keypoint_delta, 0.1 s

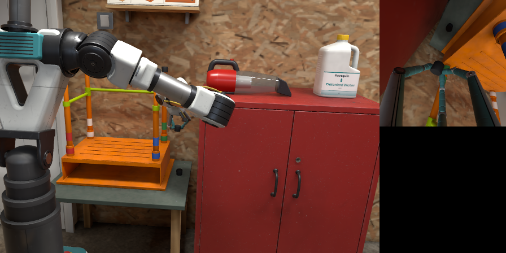R -64 442 1518, -8 76 65, -100 -7 -4, 16, tips 0 -37 201, 3 0 197, -3 0 197. Base. Camera 1154, 1 28 96, 100 -3 0

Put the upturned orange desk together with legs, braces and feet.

R495427524487504498479500492t500522495i489485493m512483492 B500500500
